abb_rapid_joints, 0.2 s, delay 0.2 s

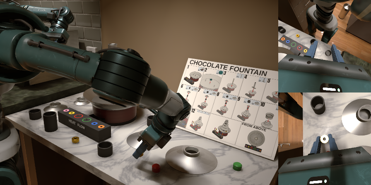R joints 79 71 -109 97 -61 65 -103, 356 -307 47, -23 49 -84, 91 42 -1, 25. L joints 114 67 -109 124 -36 91 -95, 239 195 288, -61 -36 -71, -51 86 0, 46. Torso joints 499. Base. Camera -63 -882 487, 55 77 -32, 81 -58 1
T_ROB_R: MoveAbsJ [79.1,71.4,-108.6,97.2,-61.1,65.1,-103.4], vmax, fine, tool0;
T_ROB_R: g_MoveTo 25.2;
T_ROB_L: MoveAbsJ [114.2,66.6,-109.3,124.0,-35.6,91.0,-94.8], vmax, fine, tool0;
T_ROB_L: g_MoveTo 45.8;
Set_torso [499.1];
Set_base [0.0,0.0,0.0];

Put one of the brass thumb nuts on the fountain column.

T_ROB_R: MoveAbsJ [87.5,64.6,-108.3,103.1,-60.1,64.0,-86.0], vmax, fine, tool0;
T_ROB_R: g_MoveTo 0.3;
T_ROB_L: MoveAbsJ [114.3,66.6,-109.2,123.9,-35.4,91.1,-94.7], vmax, fine, tool0;
Set_torso [497.7];
